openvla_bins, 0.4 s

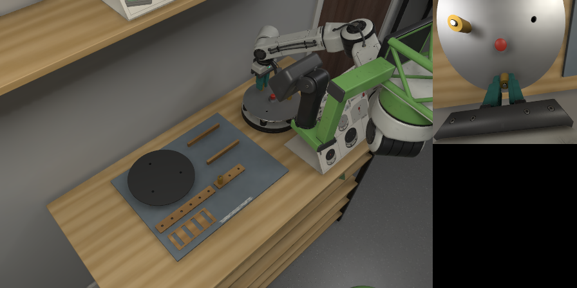R 188 -245 1520, 1 63 77, -75 51 -41, 19. Base. Camera 1120, -1 -63 -77

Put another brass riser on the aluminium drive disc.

128 130 131 128 128 128 81 128 128 128
